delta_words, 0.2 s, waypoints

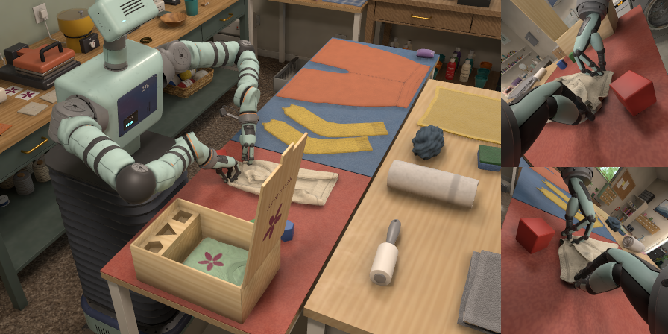R -94 989 1324, 5 99 16, 95 -10 31, 0, tips 12 32 105, 19 42 105, 5 47 104. L -44 989 1421, -14 98 -14, -26 10 96, 0, tips 9 -44 101, 16 -29 99, 3 -54 105. Base. Camera 1004, -2 58 81, 100 3 0

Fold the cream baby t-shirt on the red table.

R right 1 tipaway 0t505536478i495475485m499491496 L down 2 near 2 tipaway 0t508476485i497511492m500514495 B500500500
